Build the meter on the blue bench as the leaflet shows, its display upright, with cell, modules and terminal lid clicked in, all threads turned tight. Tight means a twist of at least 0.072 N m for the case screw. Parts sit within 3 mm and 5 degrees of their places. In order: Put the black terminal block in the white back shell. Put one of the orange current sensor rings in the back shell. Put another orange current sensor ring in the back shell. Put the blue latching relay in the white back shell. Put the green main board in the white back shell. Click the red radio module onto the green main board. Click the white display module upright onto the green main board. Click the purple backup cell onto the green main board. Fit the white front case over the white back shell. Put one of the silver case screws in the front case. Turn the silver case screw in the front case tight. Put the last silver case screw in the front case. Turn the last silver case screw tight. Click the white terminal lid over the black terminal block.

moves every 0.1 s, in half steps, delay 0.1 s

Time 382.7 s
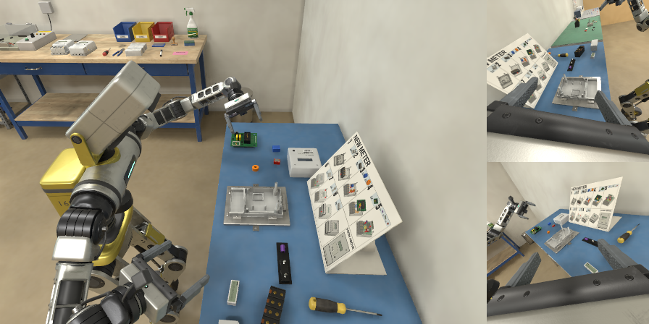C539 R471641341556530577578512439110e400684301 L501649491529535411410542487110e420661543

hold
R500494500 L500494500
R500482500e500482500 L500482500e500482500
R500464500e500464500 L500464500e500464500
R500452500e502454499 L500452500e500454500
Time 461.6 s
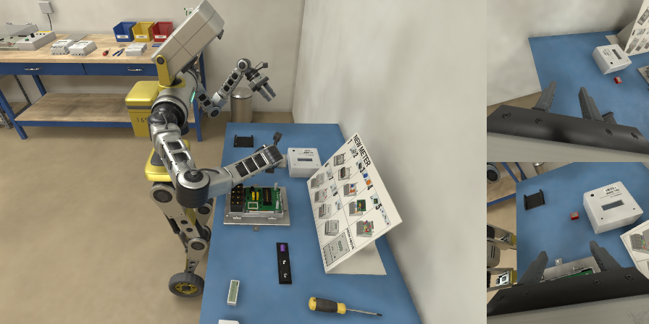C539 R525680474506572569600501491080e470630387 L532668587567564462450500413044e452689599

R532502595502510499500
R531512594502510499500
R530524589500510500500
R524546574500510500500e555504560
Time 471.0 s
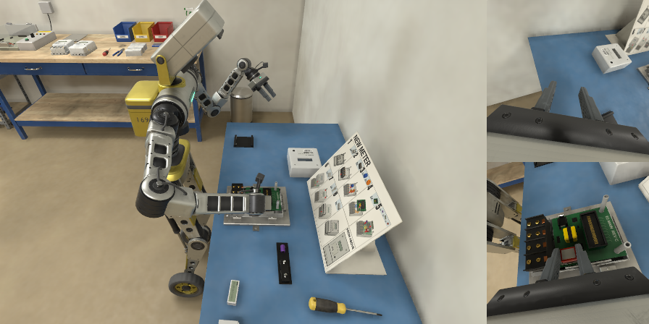C539 R508698437500572569600500501028e445631378 L532668587566565462450500413044e451689599

R497522499
R497526499
R497530499
R497536499
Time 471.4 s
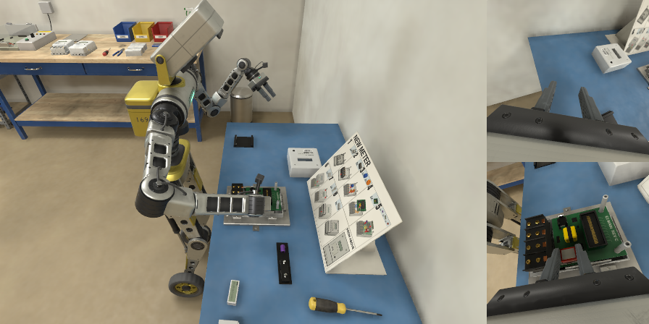C539 R508698437500571570600499501028e445631378 L532668587566564462450500413044e451689599

R497540499
R497544499
R503502498500500500500
R503500498
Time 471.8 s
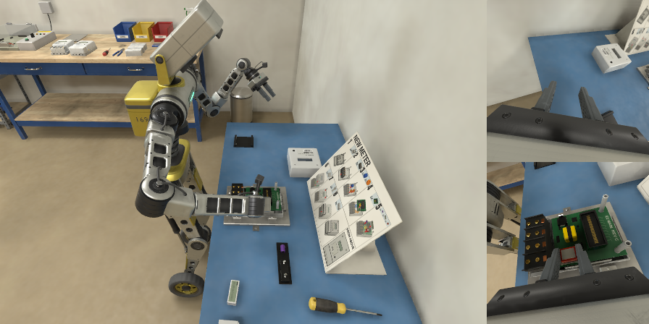C539 R508698437500570571600499501029e445631379 L532668588566564462450500413044e451689599

hold
hold
R499500503500500500500
R500500500
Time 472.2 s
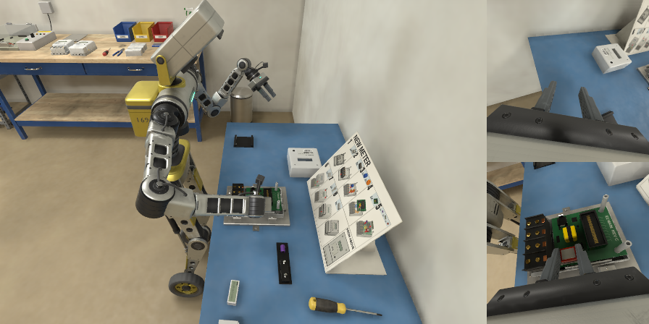C539 R509698436500571571600499501028e445631378 L532668587566565462450500413044e452689599

R500500500500500500510
R500500500500500500509
hold
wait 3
R500480500
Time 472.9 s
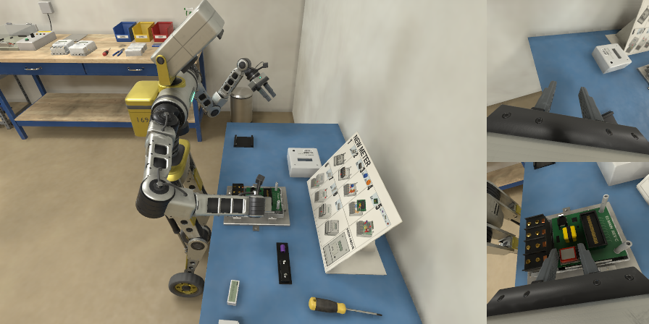C539 R509698436500571571600499501037e445631378 L533668587566565462450500413044e451689599

R500460500
R500452500
R500458500
R499476498
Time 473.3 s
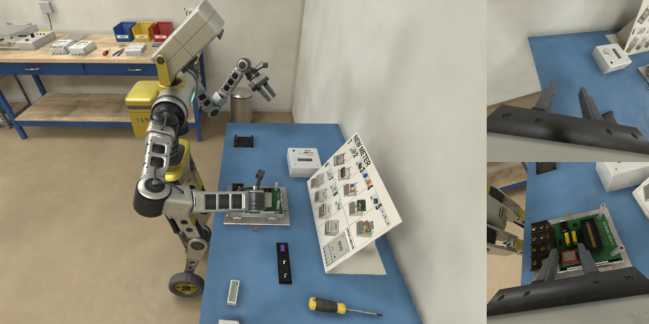C539 R509691437500571571600499501037e443630378 L533668587566565462450500413044e451689599

hold
R500500500
hold
B500500499
B500500494
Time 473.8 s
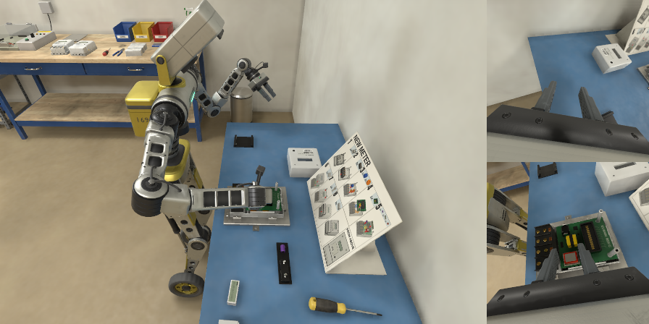C539 R508688436500571571600499501037e442629378 L533668587566565462450500413044e451689599

B500500484
R500500500 B500500472
R499500498 L501500497 B500500461
B500500451
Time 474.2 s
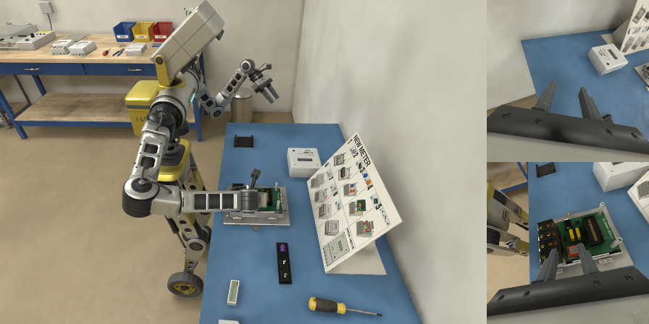C539 R504688431504571571600499495037e436629377 L537668581564565458445500416044e455689598

B500500442
B500500434
L502500499 B500500428
R497500499 B500500423
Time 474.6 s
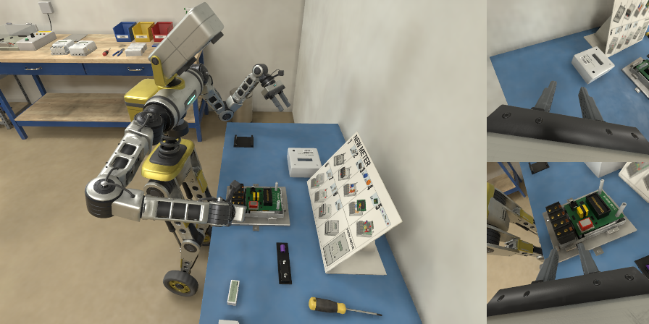C539 R489688417517571569597499477037e414629376 L548668558555565447431500428044e470689591

B500500421
B500500420
B500500422
B500500425
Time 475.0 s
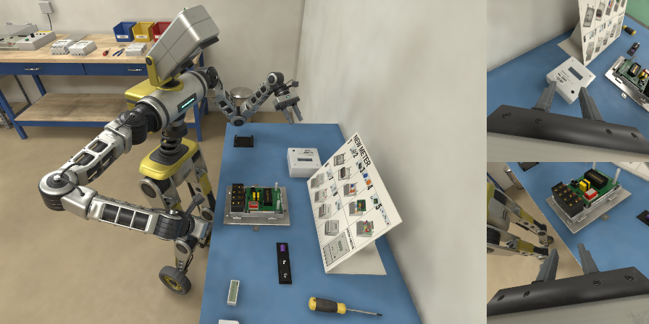C539 R466688404533571563589499455037e383629381 L557669526541565436416500446044e488689577

B500500429
L498500501 B500500435
B500500443
R502500499 B500500452
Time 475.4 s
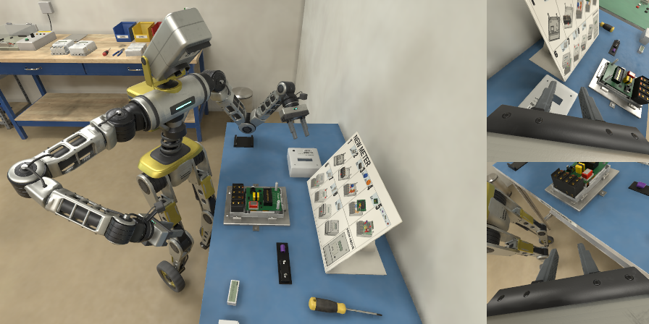C539 R443688397545571555578499437037e357629392 L558668498527565429407500464044e501689561

B500500463
R503500501 L501500502 B500500474
B500500485
R503500501 L502500503 B496500495
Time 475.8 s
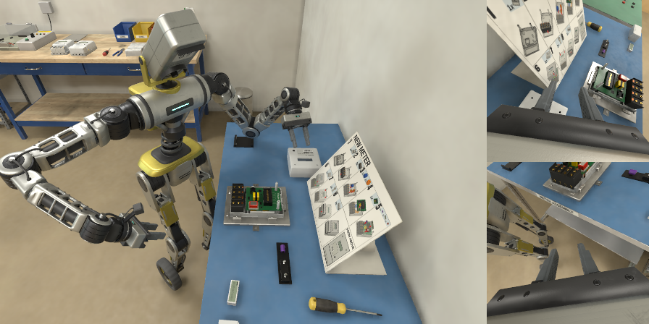C539 R432688395550571550571499430037e345629400 L556668484520565426403500474044e507689551

B486500500
B473500501
L495498503 B467500500
B473500500
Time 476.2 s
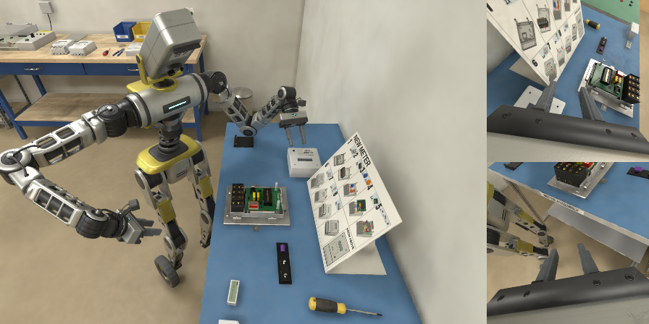C539 R427688400550571550571499430037e340629405 L551669490520565426403500474044e503689554

B487500500
hold
hold
hold
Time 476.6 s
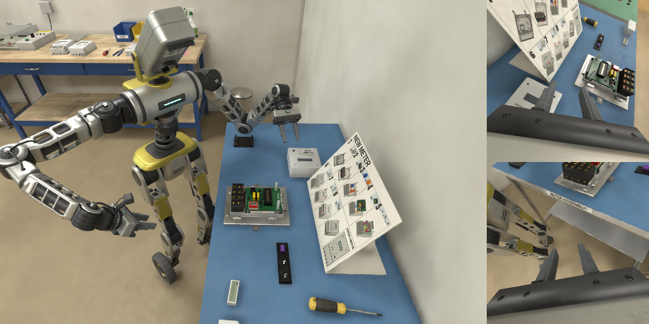C539 R423688404550571550571499430037e335629410 L547669493520565426403500474044e498689560

hold
hold
R505500497500502500540
R526502482500510500540
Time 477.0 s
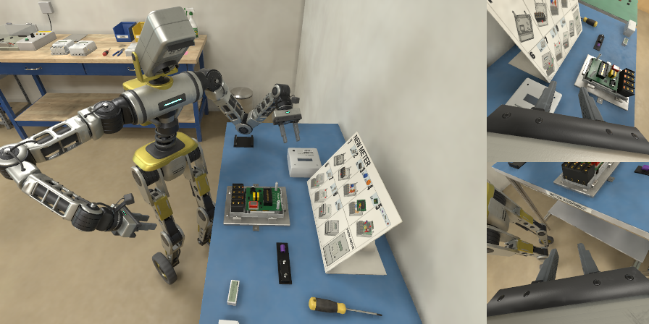C539 R424688404550571550571499430037e335629409 L547669493520565426403500474044e498689559

R551506465501520497540
R572510450501528497516
R585510440501534497500
R590508436501536497500
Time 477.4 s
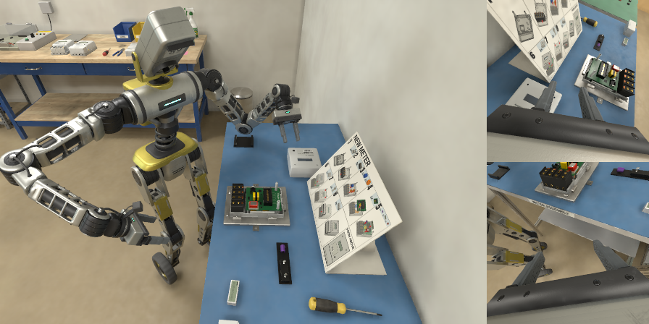C539 R435690395558570542559499419094e340632406 L547669493520565426403500474044e498689559

R589510435502538496500
R589510435501538495500
R591510434500536496500e564510475
R591510434501536497500
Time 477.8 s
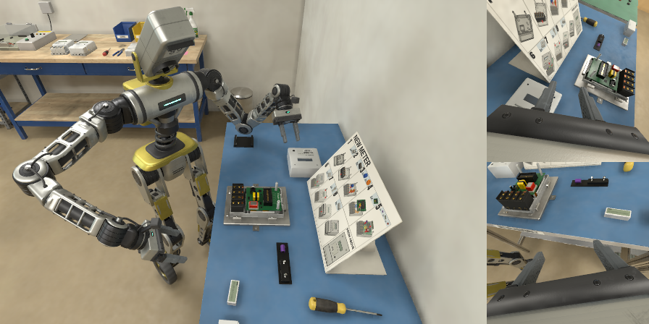C539 R455692382569567526536499407094e352636400 L547669493520565426403500474044e498689559

R590508432501538497500
R586510434501538497500
R586510434500538496500
R581510440500534496500
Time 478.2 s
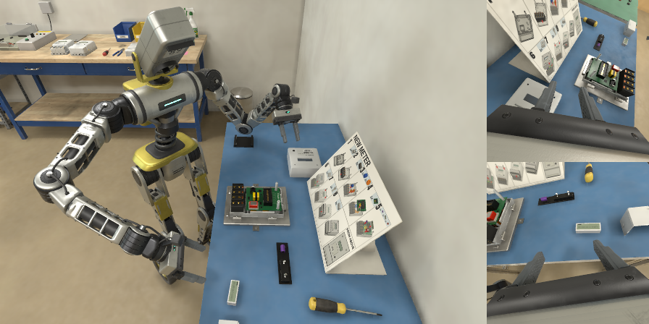C539 R474694368575566507510500400094e368638396 L547669493520565426403500474044e498689559

R570508446499530498500
R549504461499522498500
R529502475499514498500
R512502486500508500500
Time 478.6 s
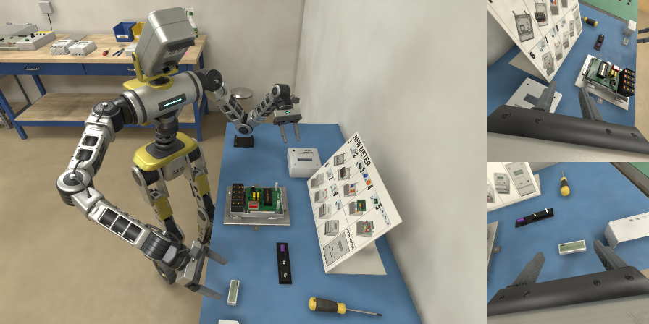C539 R487695358576564493491500400094e383640395 L547669493520565426403500474044e498689559

R505500492
hold
hold
hold
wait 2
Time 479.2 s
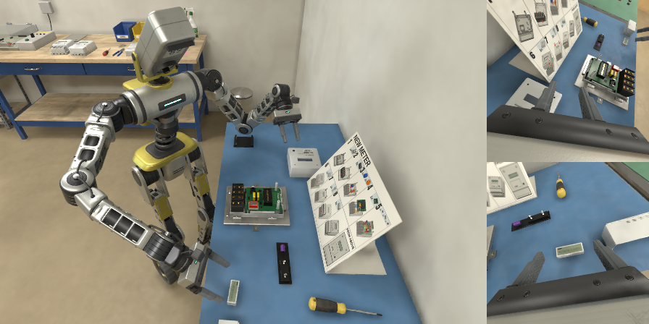C539 R488696357576564492489500401094e385640395 L547669493520565426403500474044e498689559

R513518499
R525536499
R532548499
R529548499
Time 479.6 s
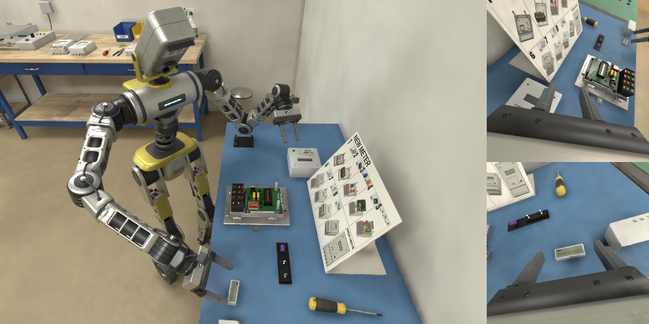C539 R491700357576564492489500401094e389642396 L547669493520565426403500474044e498689559

R521540499
R511528498
R503516498497502499500
R502508499
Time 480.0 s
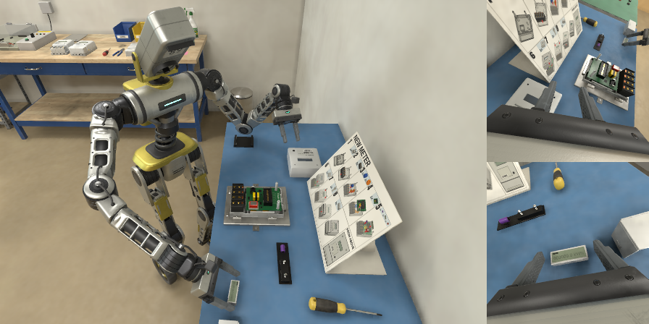C539 R495708357576564492489500401094e396649399 L547669493520565426403500474044e498689559

hold
hold
hold
R500500500500500500460
R500500500500500500460
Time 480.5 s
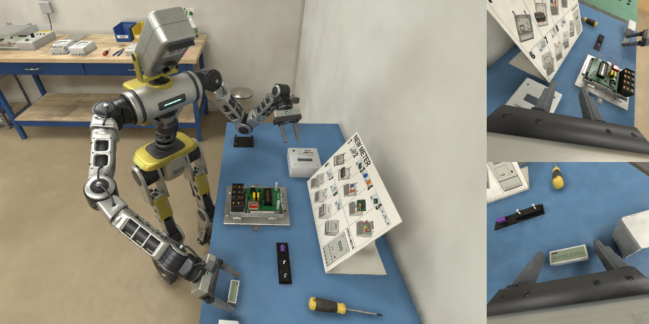C539 R495709356576564491488499401094e396649399 L547669493520565426403500474044e498689559

R500500500500500500460
R500500500500500500490
R500500500500500500490
R500500500500500500490
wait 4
R500470500
R501440502
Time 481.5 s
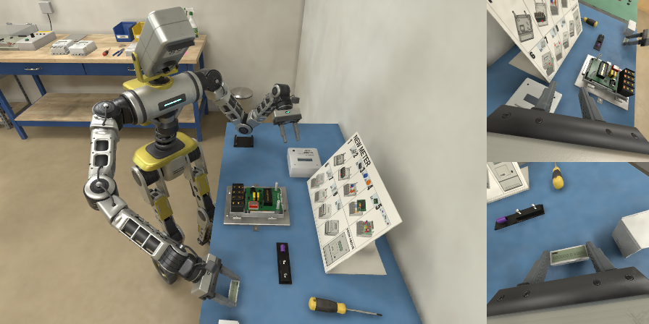C539 R495709356576564491488499401068e396649399 L547669493520565426403500474044e498689559

R503416510500498500500
R508414525
R518430552501496502500e488436488
R524454579501496502500e498442492
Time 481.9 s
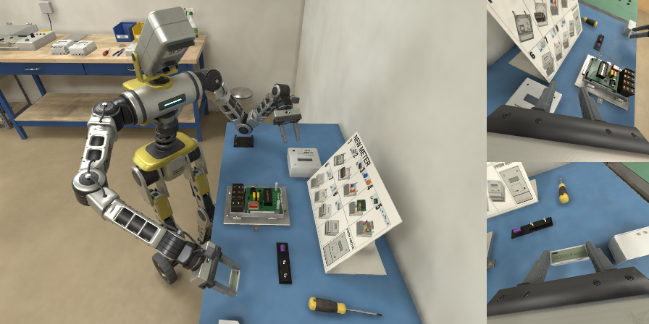C539 R496693359576564491489499401068e392639395 L547669493520565426403500474044e498689559

R531474594500496500500e510444497
R531486598502496499500e520446502 Le501502497
R532492600502496499500
R532496600500496500500e536460509
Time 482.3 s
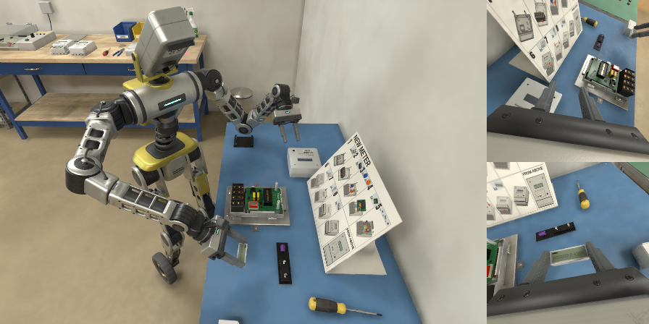C539 R502686377576564493492499400068e394626395 L547669493520565426403500474044e498689559

R532496600501496502500e533486508
R533496597503496501500
R533494597502496499500
R533494597
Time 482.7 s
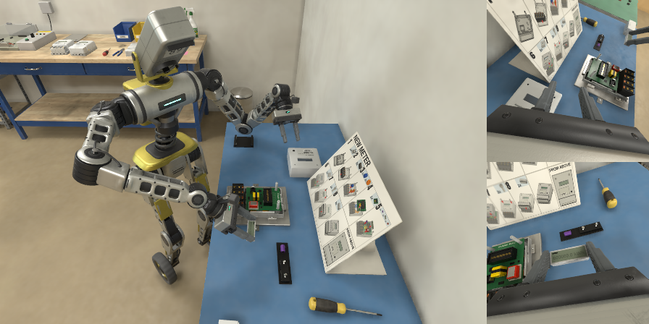C539 R509685398576565496495500400068e401622396 L547668493520565426403500474044e498689559

R531494598500498500500e540518513
R533494597500496500500
R533494597
R531498598500496500500
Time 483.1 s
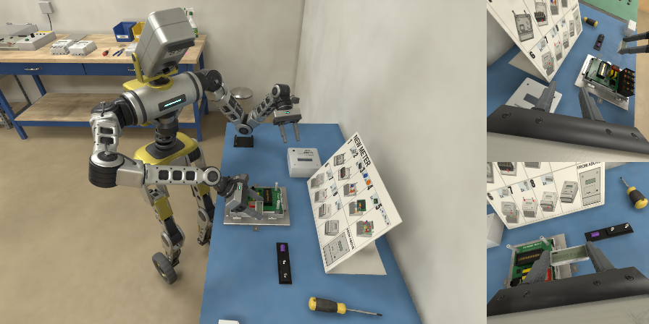C539 R516684419576564498497500400068e409626399 L547669493520565426403500474044e499690559

R530504596e554516528
R530510589500496500500e554516531
R523518565e543524528
R512524539e525522518
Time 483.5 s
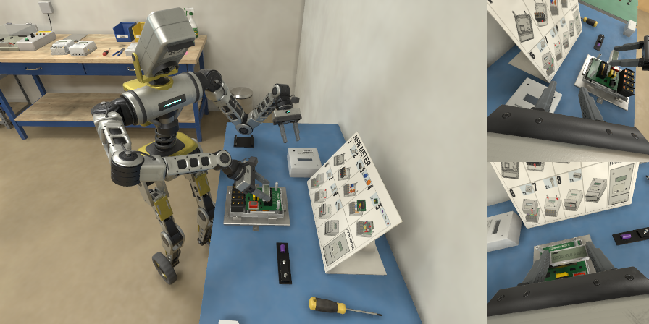C539 R522685440576565500500500400068e420630405 L547669493520565426403500474044e499689559

R503520517
R501514506502498499500
hold
R499500498500500500500
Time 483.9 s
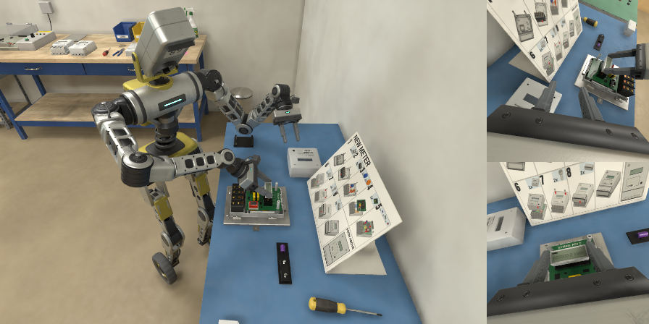C539 R524689445577564501501500400068e424633407 L547669493520565426403500474044e498689559

R499500498
hold
hold
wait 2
R498514501501500497500
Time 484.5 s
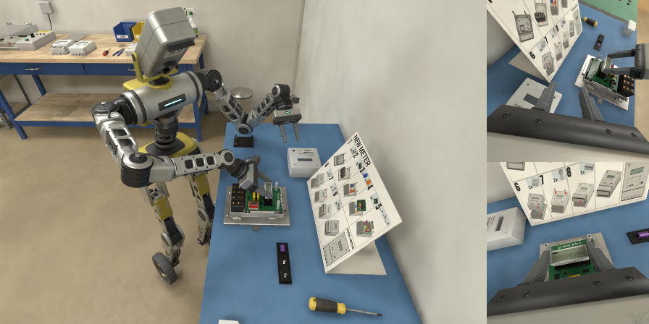C539 R524689445577564501501500400068e424634407 L547669493520565426403500474044e498689559

R497526499
R498526497
R501516497
R500510500
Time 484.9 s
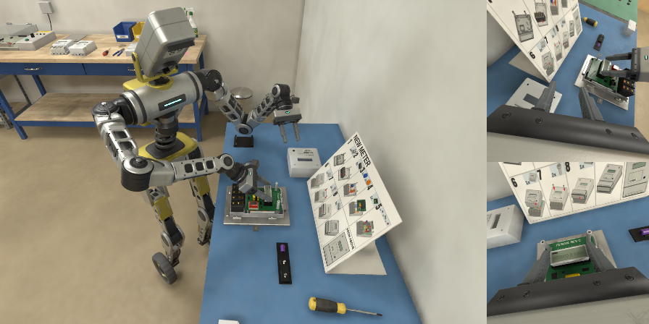C539 R524693445577563501501500400068e423637407 L547669493520565426403500474044e498689559

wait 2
R500504500
R500508500
R500512500
R500516500
